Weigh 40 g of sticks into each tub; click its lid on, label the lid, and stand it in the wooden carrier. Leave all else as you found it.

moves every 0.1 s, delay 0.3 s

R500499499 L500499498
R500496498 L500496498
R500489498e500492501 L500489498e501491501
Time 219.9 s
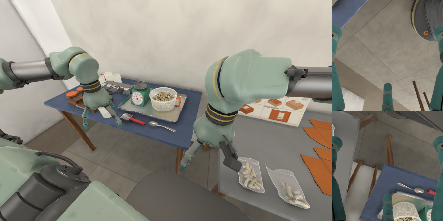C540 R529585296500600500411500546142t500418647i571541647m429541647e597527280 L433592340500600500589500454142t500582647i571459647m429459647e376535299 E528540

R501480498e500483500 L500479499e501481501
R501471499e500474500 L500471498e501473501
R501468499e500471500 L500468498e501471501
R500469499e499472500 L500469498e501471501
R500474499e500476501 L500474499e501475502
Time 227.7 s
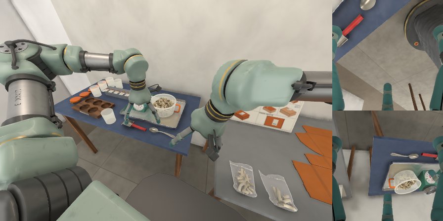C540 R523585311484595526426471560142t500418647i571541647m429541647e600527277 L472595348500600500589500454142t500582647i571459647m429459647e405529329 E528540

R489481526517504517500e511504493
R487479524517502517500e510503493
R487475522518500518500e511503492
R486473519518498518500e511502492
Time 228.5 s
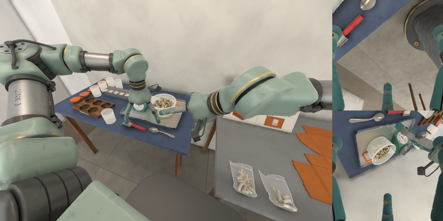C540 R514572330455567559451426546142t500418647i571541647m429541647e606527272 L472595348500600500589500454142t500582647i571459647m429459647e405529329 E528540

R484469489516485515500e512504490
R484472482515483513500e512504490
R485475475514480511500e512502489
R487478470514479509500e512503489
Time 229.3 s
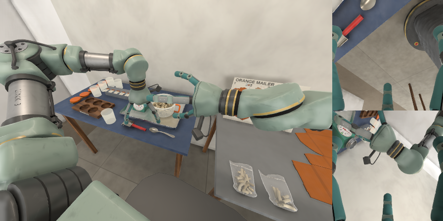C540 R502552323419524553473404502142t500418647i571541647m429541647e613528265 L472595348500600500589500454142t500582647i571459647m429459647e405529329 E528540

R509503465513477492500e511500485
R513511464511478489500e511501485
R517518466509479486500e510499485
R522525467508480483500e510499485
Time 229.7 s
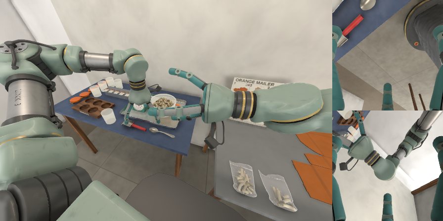C540 R502548311407518533474405480142t500418647i571541647m429541647e617527260 L472595348500600500589500454142t500582647i571459647m429459647e405529329 E528540

R527531470506482481500e509500486
R532535474505484478500e509500486
R537538477504486476500e508500486
R542539481503489475500e508500486
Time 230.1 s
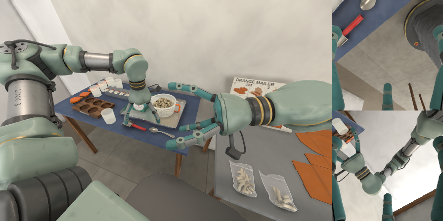C540 R507555300406530513467413462142t500418647i571541647m429541647e621527255 L472595348500600500589500454142t500582647i571459647m429459647e405529329 E528540

R545539485502491474500e507500487
R549537488501494473500e507500487
R551535491500496473500e506500488
R554532493499498473500e506500488
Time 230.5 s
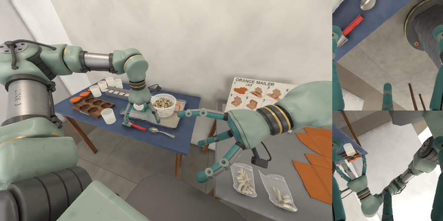C540 R520569292416555501452426452142t500418647i571541647m429541647e624527249 L472595348500600500589500454142t500582647i571459647m429459647e405529329 E528540

R554529495499500474500e505500489
R555525497499501475500e504500490
R553521498499503476500e504500490
R552518499499504477500e504500491
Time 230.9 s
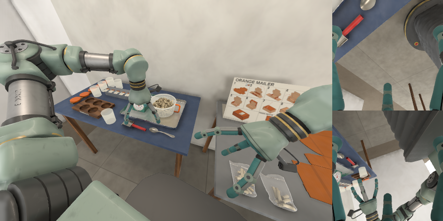C540 R539582289437577497434444450142t500418647i571541647m429541647e627527244 L472595348500600500589500454142t500582647i571459647m429459647e405529329 E528540

R550515498499506478500e503500492
R547511498499506479500e503500493
R544508498499507481500e503500493
R541506499500507483500e502500494
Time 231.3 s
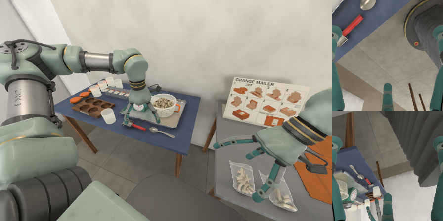C540 R557590289460592498419464453142t500418647i571541647m429541647e629527240 L472595348500600500589500454142t500582647i571459647m429459647e405529329 E528540

R537504499500507485500e502500494
R533502498500506486500e502502496
R529501497500506488500
R524500497500505490500
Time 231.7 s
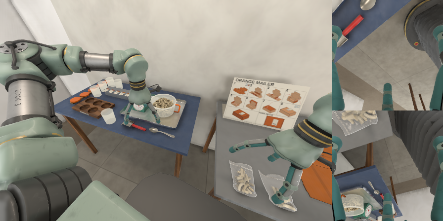C540 R573594289481598499410482460142t500418647i571541647m429541647e630527237 L472595348500600500589500454142t500582647i571459647m429459647e405529329 E528540

R520500498500505492500e500500498
R515499498500504493500e500501500
R511499498
R506499499500501497500
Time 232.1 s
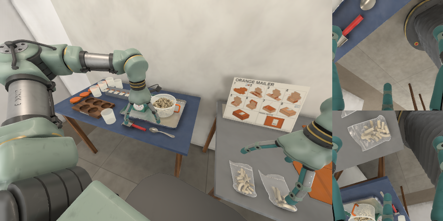C540 R583595289494600500406495467142t500418647i571541647m429541647e631527234 L472595348500600500589500454142t500582647i571459647m429459647e405529329 E528540

R503499499
hold
hold
hold
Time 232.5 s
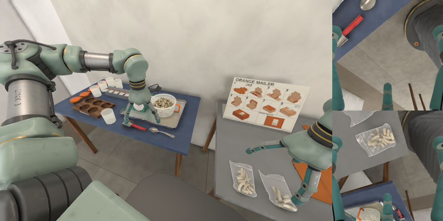C540 R587594289499600500405500470142t500418647i571541647m429541647e631527234 L472595348500600500589500454142t500582647i571459647m429459647e405529329 E528540

hold
hold
R499498497
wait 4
E491500
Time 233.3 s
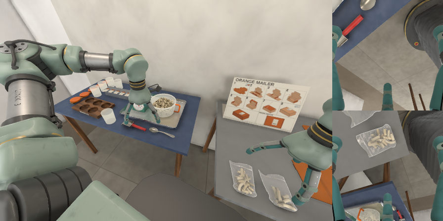C540 R587594288500600500405500469142t500418647i571541647m429541647e631527234 L472595348500600500589500454142t500582647i571459647m429459647e405529329 E528540

E467500
E435500
E409501
E402501
E417501
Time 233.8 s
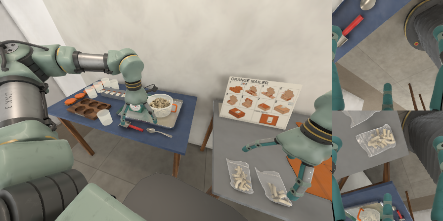C540 R584594293500600500407500464142t500418647i571541647m429541647e631527241 L465595347500600500591500459142t500582647i571459647m429459647e399529323 E524540

hold
hold
hold
hold
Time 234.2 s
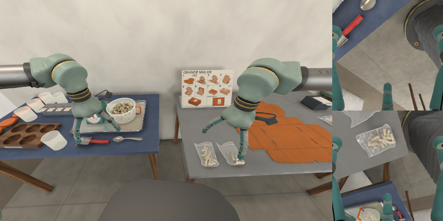C540 R555594319500600500426500433142t500418647i571541647m429541647e618527288 L425594326500600500600500495142t500582647i571459647m429459647e372529280 E503540

hold
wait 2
B501501501
B503506503
B506514506
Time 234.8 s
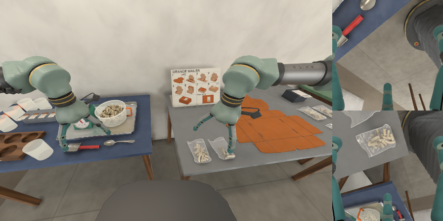C540 R550594322500600500430500429142t500418647i571541647m429541647e614527294 L420594322500600500600500500142t500582647i571459647m429459647e369529273 E500540

B510523511
B515531515
B518539519
B521546522
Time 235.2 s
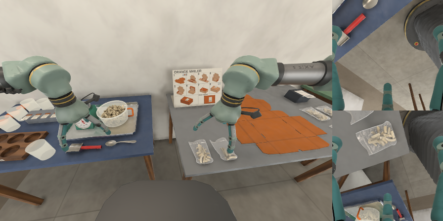C540 R549594323499600500430500429142t500418647i571541647m429541647e614527294 L419594322499600500600501500142t500582647i571459647m429459647e369529274 E500540

B524553526
B526558528
B528562530
B529565532
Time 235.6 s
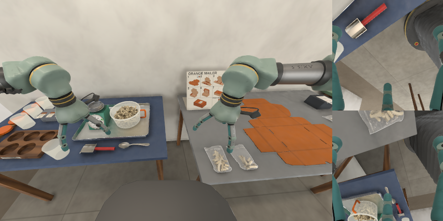C540 R549594323500600500430500429142t500418647i571541647m429541647e616527292 L419595322500600500600500501142t500582647i571459647m429459647e372529273 E500540

B530568533
B531570534
B531569533
B530568533
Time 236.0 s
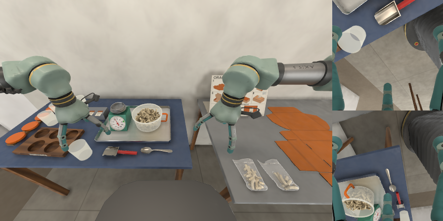C540 R550594322500600500430500429142t500418647i571541647m429541647e618527291 L420594322500600500600500501142t500582647i571459647m429459647e373529273 E500540

R501499499 B529566532
B528562531
B526557528
B524552525
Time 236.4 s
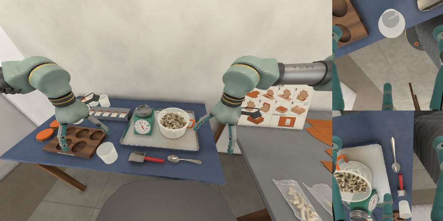C540 R550594322500600500430500429142t500418647i571541647m429541647e619527291 L420595322500600500600500500142t500582647i571459647m429459647e374529272 E500540

B521546522
B518539519
B514531515
B511523511
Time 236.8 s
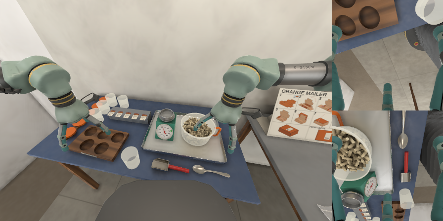C540 R550594322500600500430500429142t500418647i571541647m429541647e618527291 L420595322500600500600500500142t500582647i571459647m429459647e373529273 E500540

B506514507
hold
hold
hold
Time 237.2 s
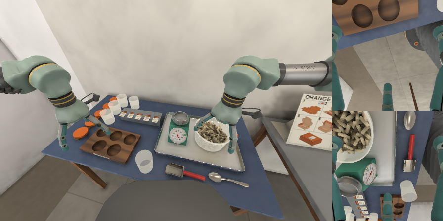C540 R551594322500600500430500429142t500418647i571541647m429541647e617527293 L421595322500600500600500500142t500582647i571459647m429459647e372529273 E500540

hold
hold
hold
hold
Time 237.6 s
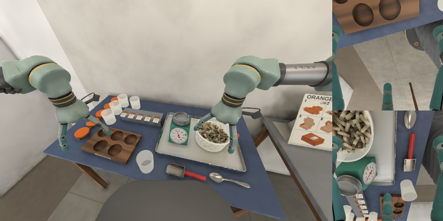C540 R550594322500600500430500429142t500418647i571541647m429541647e614527294 L420594322499600500600501500142t500582647i571459647m429459647e369529274 E500540

hold
hold
hold
hold
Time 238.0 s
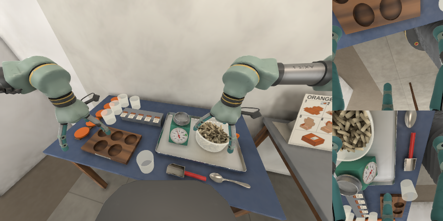C540 R550594322500600500430500429142t500418647i571541647m429541647e614527294 L420595322500600500600500500142t500582647i571459647m429459647e370529273 E500540

hold
R491511494501494501500t500505500i496498500m504498500 L513505497499495499500t500495500i496503500m505503500
R482524487502487502500t500512500i490494500m510494500 L527511494499488498500t500488500i489506500m511506500
R471539480502479503500i490494500m510494500 L543518492498481497500t500488500i490506500m510506500
R465547477503475504500t500510500i491495500m509495500 L552523490497477496500t500490500i490505500m509505500
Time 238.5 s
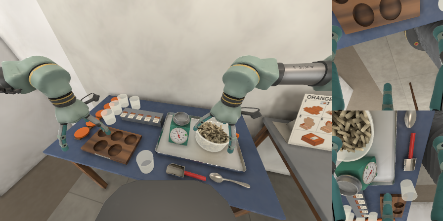C540 R550594322500600500430500429142t500418647i571541647m429541647e614527294 L420594322500600500600500500142t500582647i571459647m429459647e369529273 E500540

R460552475503473505500t500507500i491495500m509495500 L557525489497475495500t500494500i491505500m509506500
R459554474503472506500t500506500i492495500m508495500 L559526489496475495500t500495500i490506500m510506500
R459554473503472506500t500505500i497498500m503498500 L559526489497474495500t500495500i491505500m509505500e528512540
R460553473503472506500t500505500i497498500m503498500 L559526488497474495500t500494500i497502500m504502500e531514540
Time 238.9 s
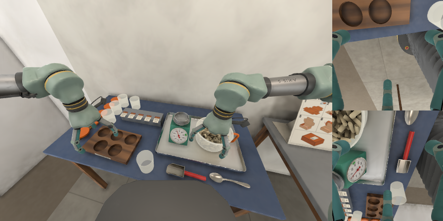C540 R542605318497600502445500416123t500430647i560535647m440535647e611533300 L432600320502600498598498518123t500569647i560465647m440465647e373530281 E500540

R464547476503475505500t500503501i490494500m510494500e465533527 L559526488497474494500t500493500i497502500m503501500e532517538
R470539480503479504500t500498500i498499500m502499500 L558525488497474494500t500500501i495503500m505503500
R481524487502487503500t500499500i498499500m502499500 L552523490497476495500t500489500i479512498m520512498
Rt500502499i504502499m496502499 L543519491497480496500t500497500i500500499m500500499
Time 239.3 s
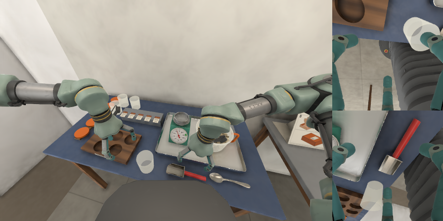C540 R528624309490599503475501403108t500437647i554531647m446531647e600545311 L452609317509600496588494546103t500563647i550471647m450471647e383534294 E500540

R498502497t500503499 L528511494498487497500t500489499i492505499m508505499
Lt500502499i511494500m490494500
R500499499500500500500i501501500m499501500
hold
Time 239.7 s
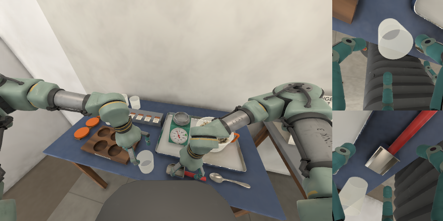C540 R520634304486599503494503400102t500438647i550529647m450529647e592552316 L470618313515599496572492569079t500554647i538478646m461478646e394541306 E500540

hold
Li501499500
hold
hold
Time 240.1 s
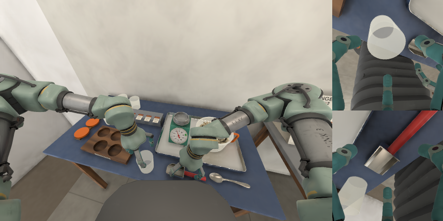C540 R519635304486599503495502400104t500440646i552530646m448530646e592553317 L473619313517598496568491573094t500555646i548473646m453473646e396543308 E500540

L500498498
hold
hold
hold
Rt500511500i508505500m497502500
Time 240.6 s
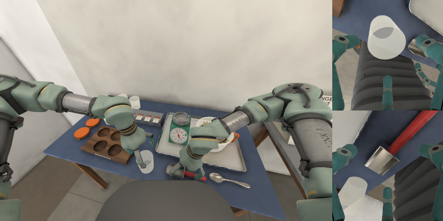C540 R519635304486599503495502400104t500440646i552530646m448530646e592553316 L473619313517598496568491573096t500556646i549472646m452472646e396543308 E500540

Rt500519500
Rt500517500i508505500
Ri506503500
hold
Ri502501500
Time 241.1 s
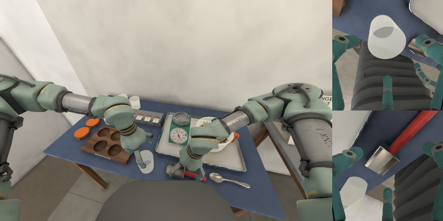C540 R519635304486599503495502400103t500453647i559534647m446532647e592553316 L473619313517598496568491573096t500556646i549472646m452472646e396542308 E500540

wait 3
R500509499
R500519499
R500529499
R500530500
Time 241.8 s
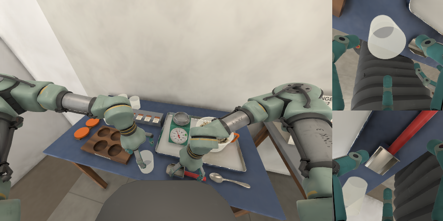C540 R519635304486599503495502400103t500459646i563536647m445532647e592553316 L473619313517598496568491573096t500556646i549472646m452472646e396542308 E500540

R501523502
R502514504
R502505504
hold
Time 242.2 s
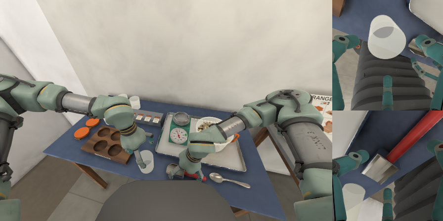C540 R519643304486599503495502400103t500459646i563536647m445532647e591559317 L473619313517598496568491573096t500556646i549472646m452472646e396542308 E500540

hold
hold
Rt500517501
Rt500515502
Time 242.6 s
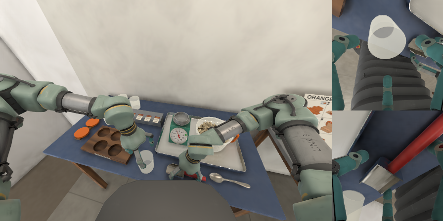C540 R520646305486599503495502400102t500459646i563537647m445532647e592562317 L473619313517598496568491573096t500556646i549472646m452472646e396542308 E500540

Rt500517500
Rt500520497i500499500
Rt500521495
Rt500521494m500499500
R500499499t500522491i500497500m500495500
